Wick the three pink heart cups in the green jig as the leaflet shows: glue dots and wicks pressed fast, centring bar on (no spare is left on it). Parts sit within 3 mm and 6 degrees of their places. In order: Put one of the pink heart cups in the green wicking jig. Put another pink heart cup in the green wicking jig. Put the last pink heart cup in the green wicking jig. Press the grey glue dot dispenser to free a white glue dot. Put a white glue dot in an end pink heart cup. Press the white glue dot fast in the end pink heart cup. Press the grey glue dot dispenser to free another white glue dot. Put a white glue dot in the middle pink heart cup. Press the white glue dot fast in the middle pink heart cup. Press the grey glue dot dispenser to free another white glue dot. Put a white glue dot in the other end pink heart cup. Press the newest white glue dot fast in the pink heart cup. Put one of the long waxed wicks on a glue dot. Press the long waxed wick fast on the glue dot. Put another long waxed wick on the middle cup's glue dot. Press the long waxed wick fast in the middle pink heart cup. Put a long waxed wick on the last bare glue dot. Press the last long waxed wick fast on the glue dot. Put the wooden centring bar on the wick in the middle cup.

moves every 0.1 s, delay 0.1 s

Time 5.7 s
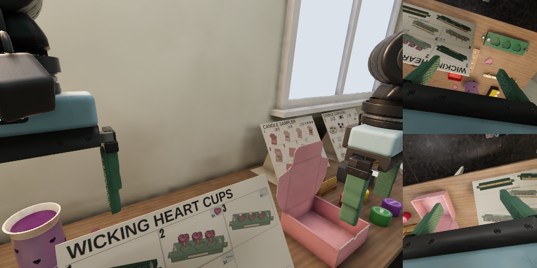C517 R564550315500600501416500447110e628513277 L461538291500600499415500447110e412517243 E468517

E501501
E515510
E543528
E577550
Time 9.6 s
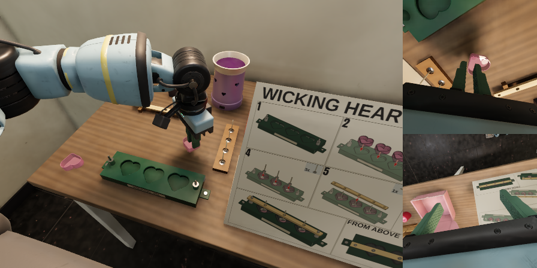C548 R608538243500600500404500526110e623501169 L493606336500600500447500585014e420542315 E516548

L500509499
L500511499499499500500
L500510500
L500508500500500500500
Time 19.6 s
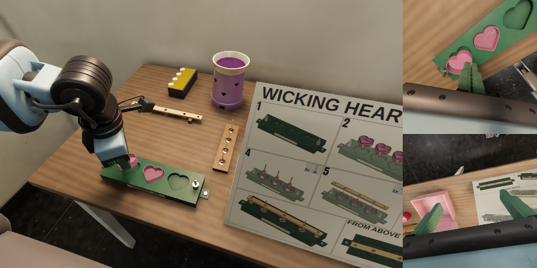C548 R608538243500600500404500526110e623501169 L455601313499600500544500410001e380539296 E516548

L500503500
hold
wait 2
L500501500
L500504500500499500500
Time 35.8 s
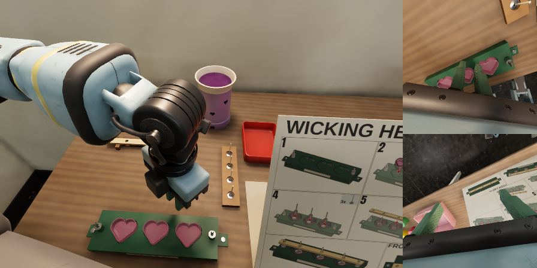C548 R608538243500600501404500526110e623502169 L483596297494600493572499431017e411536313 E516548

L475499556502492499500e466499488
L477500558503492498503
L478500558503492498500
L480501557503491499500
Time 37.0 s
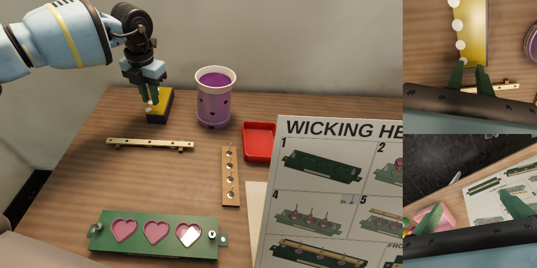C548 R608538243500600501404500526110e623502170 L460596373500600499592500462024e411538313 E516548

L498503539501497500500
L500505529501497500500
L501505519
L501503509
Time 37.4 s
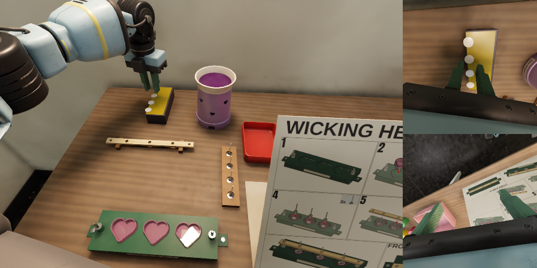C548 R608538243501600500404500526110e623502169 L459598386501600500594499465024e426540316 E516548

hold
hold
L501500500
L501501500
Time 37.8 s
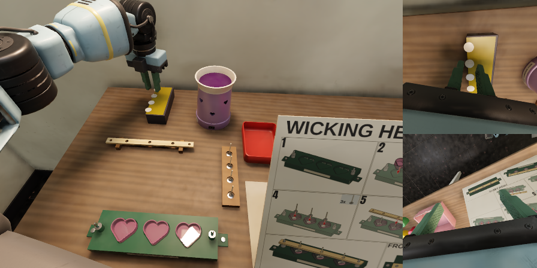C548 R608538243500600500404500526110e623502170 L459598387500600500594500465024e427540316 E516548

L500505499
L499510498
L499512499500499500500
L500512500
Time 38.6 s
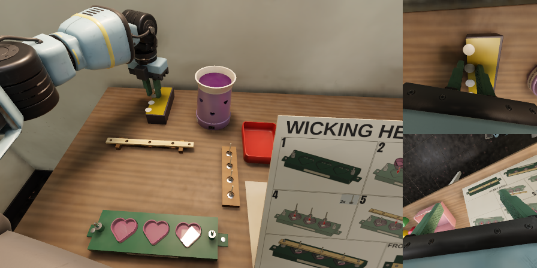C548 R608538243500600501404500526110e623502170 L459604386500600500594500466024e426543316 E516548

L500504500500500500493
hold
L499504500500500501500
hold
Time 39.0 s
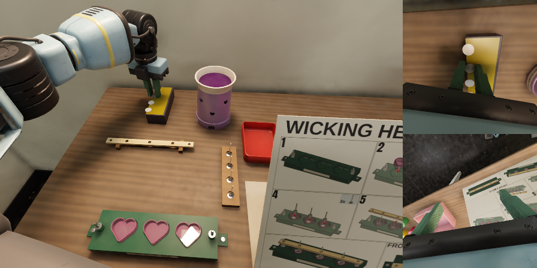C548 R608538243500600501404500526110e623502170 L459604386501600500594500466019e426543316 E516548

hold
hold
L500495498
L502487494
L506485482500499500500
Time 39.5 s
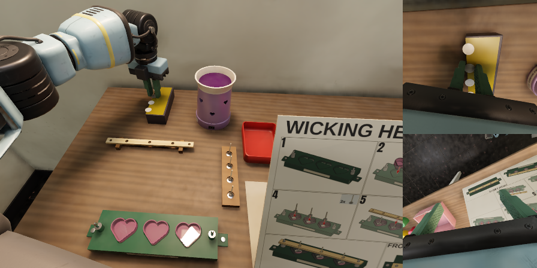C548 R608538243500600500404500526110e623502169 L459602385500600500594500466019e424542316 E516548

L510489469500498500500
L511493461500497500500
L514496453500497500500
L517498446499496499500e473494492
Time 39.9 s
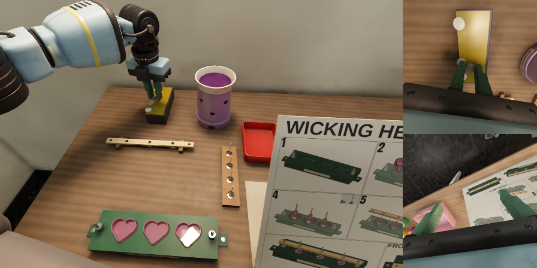C548 R608538243500600500404500526110e623502170 L463598374500600501595501469019e414540314 E516548

L519499442499495499500e478493492
L519500439499495500500
L519500438499495500500
L519501438499494500500
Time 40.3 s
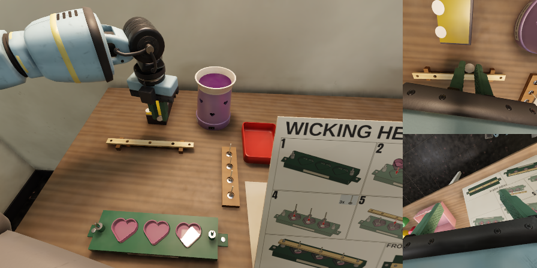C548 R608539243501600501404500526110e623502170 L471598349500600501597500475019e404538311 E516548

L519500439499494500500
L519500439499494500500e505496502
L520501439499495499500
L520501438499495499500
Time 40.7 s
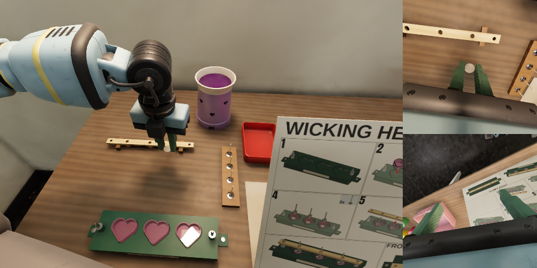C548 R608538243500600500404500526110e623502170 L480598319500600501599500484019e404537311 E516548

L519501439499495500500
L519503439499495500500e532498509
L519506442499496500500
L516508450499497500500
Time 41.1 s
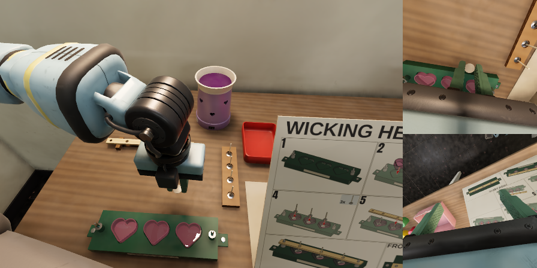C548 R608538243500600500404500526110e623502170 L488599292500600501600500492019e417536315 E516548

L511510466
L506511481499499500500
L502508492
L500504498
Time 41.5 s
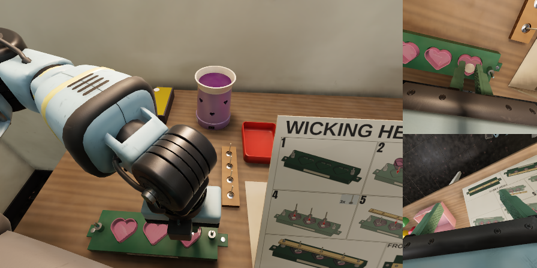C548 R608538243501600500404500526110e623502170 L492603279500600500600500494019e425539316 E516548

hold
hold
L500501500
L500502500
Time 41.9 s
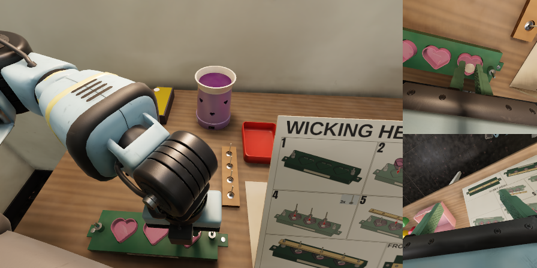C548 R608538243500600500404500526110e623502170 L492603279500600500600500494019e425540316 E516548

L500504499
L500504499
L500502500500500500505
hold
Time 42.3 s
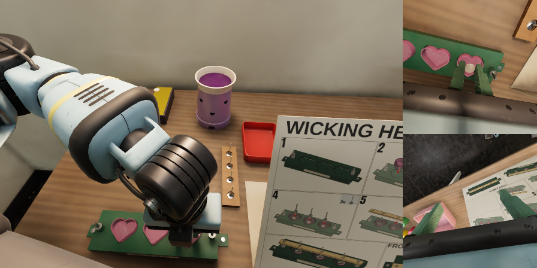C548 R608538243500600500404500526110e623502170 L492605279500600500600500494024e426540316 E516548

hold
hold
L500500500500500500483
hold
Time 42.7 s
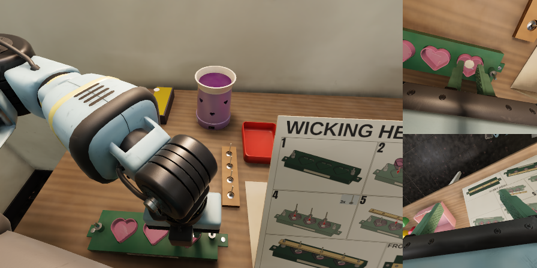C548 R608538243500600500404500526110e623502170 L492605279500600500600500494024e425541316 E516548

hold
hold
hold
L500502500
L500505500
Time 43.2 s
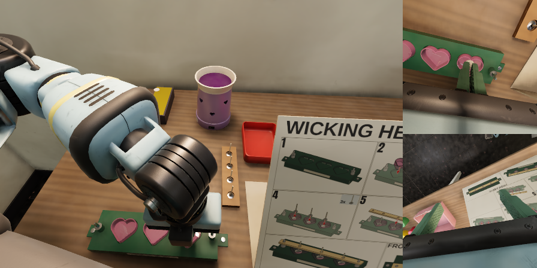C548 R608538243500600500404500526110e623502170 L492605279500600500600500494004e425541316 E516548

L500508500
L500509500
L500508500
L499506500
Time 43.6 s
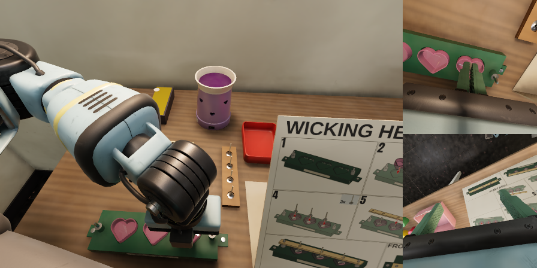C548 R608538243500600500404500526110e623502170 L492608279500600500600500494004e426543316 E516548

L500503500
L500502500
hold
hold
L500492500e500491500
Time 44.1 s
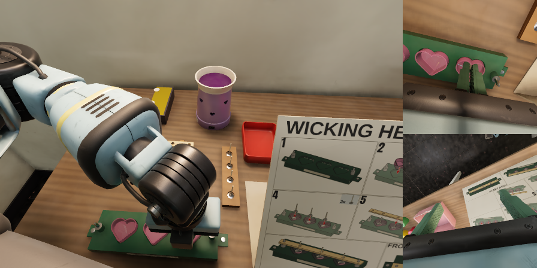C548 R608538243500600500404500526110e623502170 L492609279500600500600500494004e426543316 E516548

L499482502
L496474512500499500500
L491474525500498500505
L486480541500498500500
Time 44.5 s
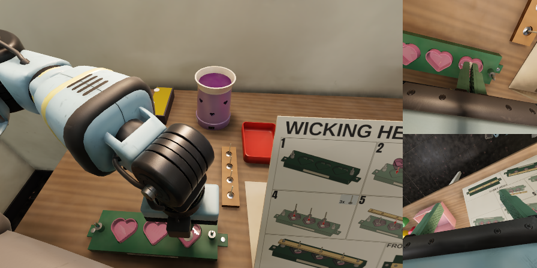C548 R608539243500600500404500526110e623502170 L490600285500600500600500496008e420537315 E516548

L482488554500497500503
L480494558500496500500
L479497558501496500504e470497490
L479499558501496500500
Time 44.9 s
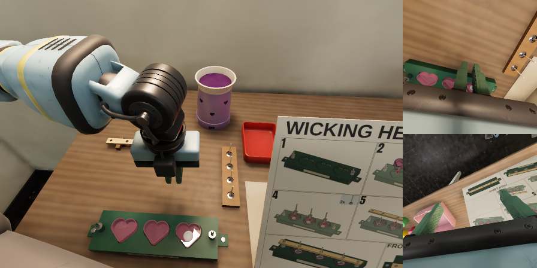C548 R608538243500600501404500526110e623502170 L483596306500600500600500500015e408536312 E516548

L480500559500495500503
L480500559500495500500
L479500558501495500504
L479500558501495501500
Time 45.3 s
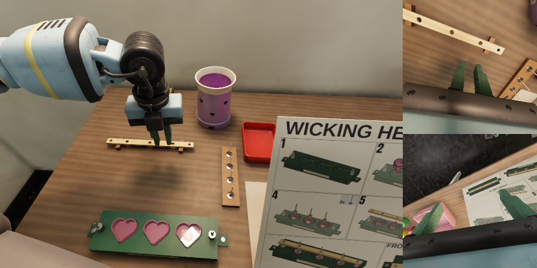C548 R608539243500600500404500526110e623502170 L473596335501600499600499508022e400537309 E516548

L480500558501496501504
L481500559501496500500e513499506
L481501559501496500500e517499507
L482501556501497500500
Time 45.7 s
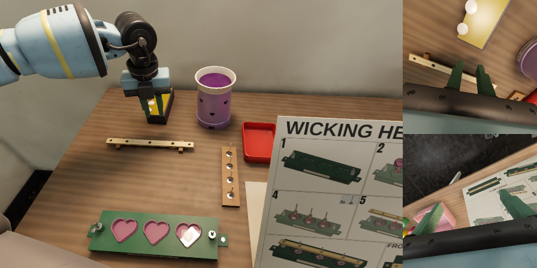C548 R608538243500600500404500526110e623502170 L463596361500600499599500514026e405537311 E516548

L484503549501498500500
L489505536501498500500
L494506521
L498504510
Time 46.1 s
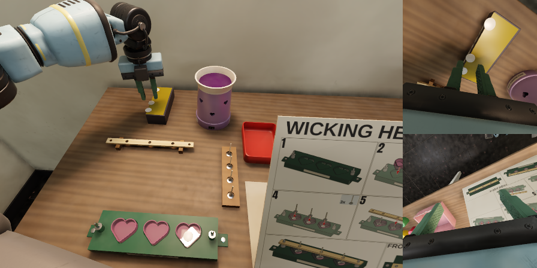C548 R608538243501600500404500526110e623502170 L458598376501600499598500517026e413539314 E516548

hold
hold
hold
hold
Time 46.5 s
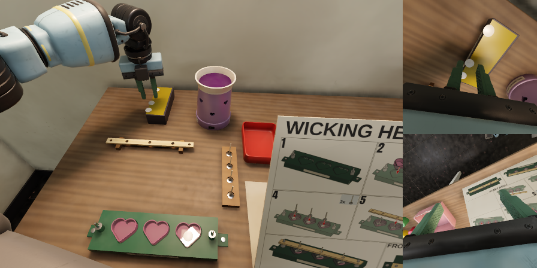C548 R608538243500600500404500526110e623502170 L458598377500600500599500517026e414540314 E516548

hold
L500505500
L500510500
L500512500500499501500
L500511500
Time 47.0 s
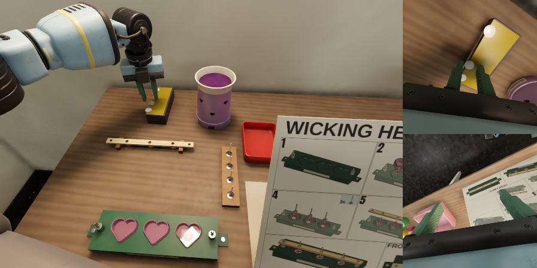C548 R608538243500600500404500526110e623502170 L458601377500600500598500517026e414540314 E516548

L500509500500500500500
L500507500
hold
hold
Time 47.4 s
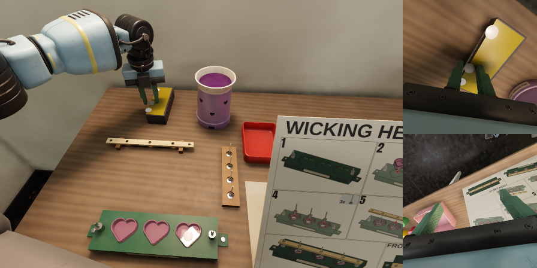C548 R608538243500600501404500526110e623502170 L458604377500600500598500518026e414542314 E516548

hold
L500503500500500500491
hold
hold
hold
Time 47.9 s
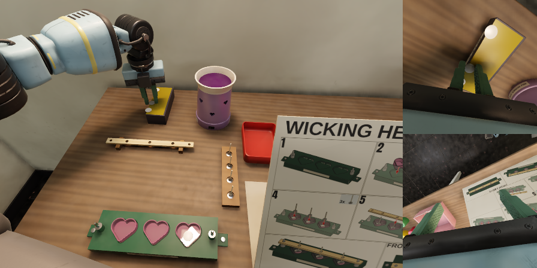C548 R608538243500600501404500526110e623502170 L458604377501600500598499518019e414542314 E516548

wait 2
L500494498
L502486494
L507483478500502500500
L512487460500503500500
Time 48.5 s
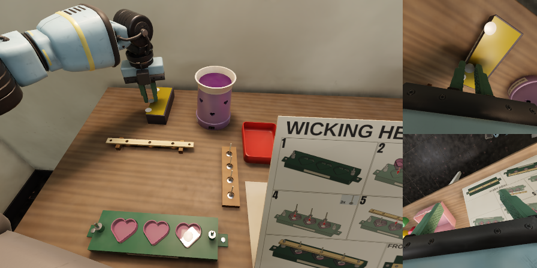C548 R608538243500600500404500526110e623502169 L459599373500600500599500517019e410540313 E516548

L515492448500504500500
L517496442500506500500e477493491
L518499439499507500500
L518500438499507500500
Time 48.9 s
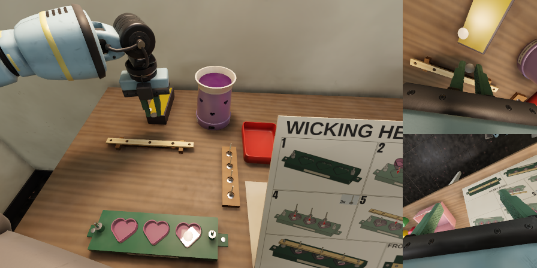C548 R608538243500600500404500526110e623502170 L466597349500600501600500508019e400537309 E516548

L518500438499507500500
L518501439499507500500
L518502439499507500500e502497501
L518502439499507500500
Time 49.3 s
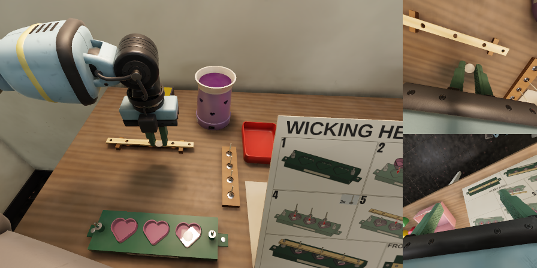C548 R608538243500600500404500526110e623502170 L473597325500600501600500499019e398537308 E516548

L517502442499506500500
L515504448499504500500
L511506462499503500500
L507506476
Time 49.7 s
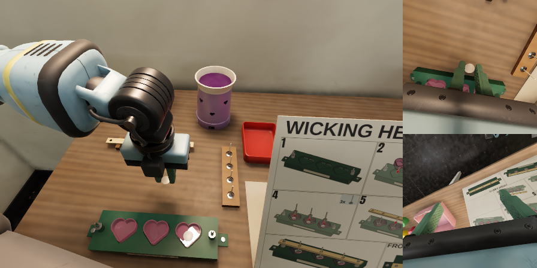C548 R608538243500600500404500526110e623502170 L480599300500600501600500491019e404537311 E516548

L503504489
hold
hold
hold
B496499501
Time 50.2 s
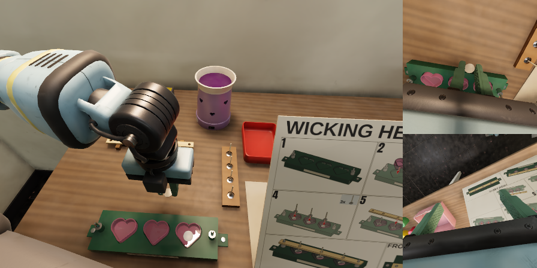C548 R608538243500600500404500526110e623502170 L481600298500600500600500491019e406538311 E516548

B483497505
B469495510
B461494512
B464495511
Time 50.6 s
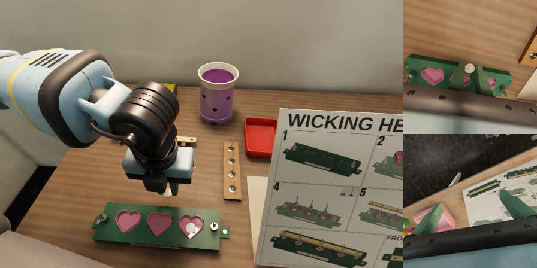C548 R608538243500600500404500526110e623502167 L481600298500600500600500491019e405538308 E516548

B478497507
hold
hold
hold
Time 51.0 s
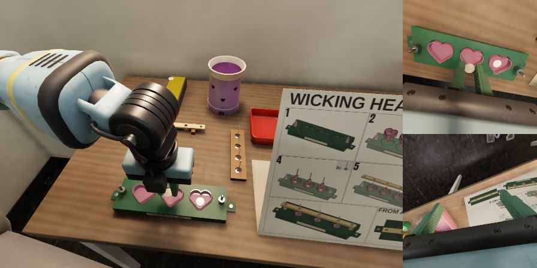C548 R608538243501600501404500526110e623502170 L481600298500600500600500491019e406538312 E516548

hold
hold
hold
hold
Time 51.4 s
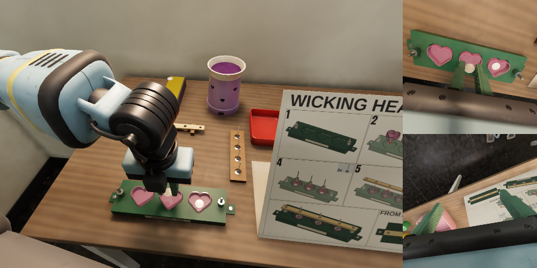C548 R608538243500600501404500526110e623502170 L481600298500600500600500491019e406538312 E516548

hold
hold
L500510499
L500518499
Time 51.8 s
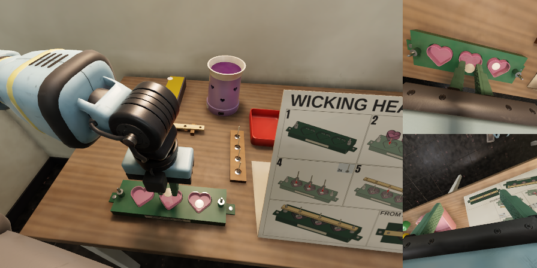C548 R608538243500600501404500526110e623502170 L481600298500600500600500491019e406539312 E516548

L500514499
L500506500500500500505
hold
hold
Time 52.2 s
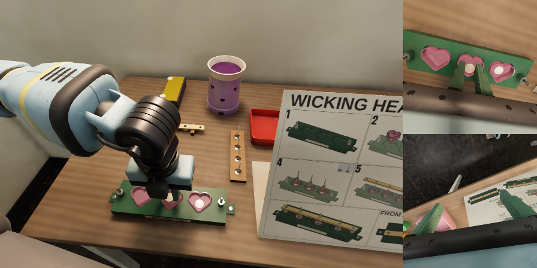C548 R608538243500600500404500526110e623502170 L481605297500600500600500491024e406541312 E516548

hold
hold
hold
L500500500500500500483
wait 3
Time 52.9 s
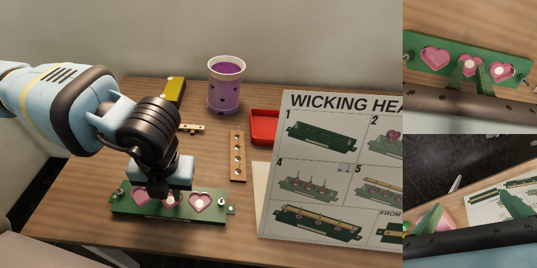C548 R608538243500600500404500526110e623502170 L481605297500600500600500491024e406541312 E516548

hold
hold
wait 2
L500501500
L500504499
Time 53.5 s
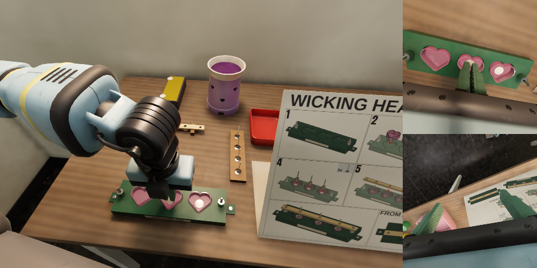C548 R608538243500600500404500526110e623502170 L481605297500600500600500491004e406541312 E516548

L500507499
L500509500
L500509501
L500507500
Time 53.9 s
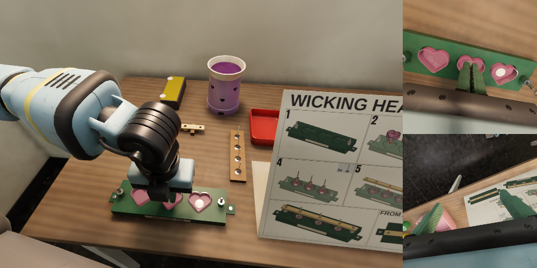C548 R608538243500600500404500526110e623502170 L481608297500600500600500491004e406544312 E516548

L500504500
hold
hold
hold
L500493499
